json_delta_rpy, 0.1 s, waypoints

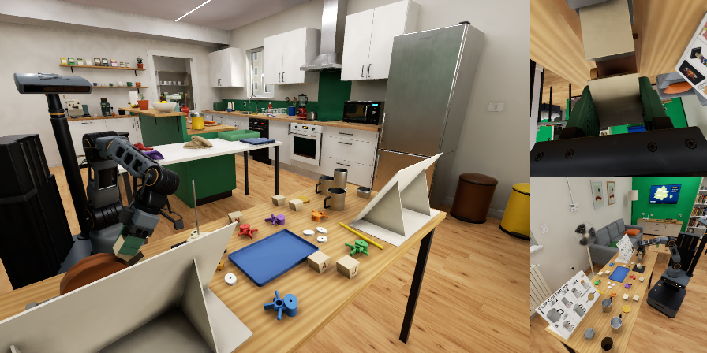R 191 -428 914, -55 -17 -82, 28 -96 0, 45. Base. Camera 314 -1079 1286, 36 88 -32, 92 -38 0

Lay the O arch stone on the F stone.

{"arm": {"position": {"x": 0.5, "y": 0.0, "z": -9.4}, "rotation": {"roll": 0.1, "pitch": 0.0, "yaw": 0.1}, "grip": 0.35}, "base": {"forward": -0.3, "left": 0.0, "turn_left": 0.0}}
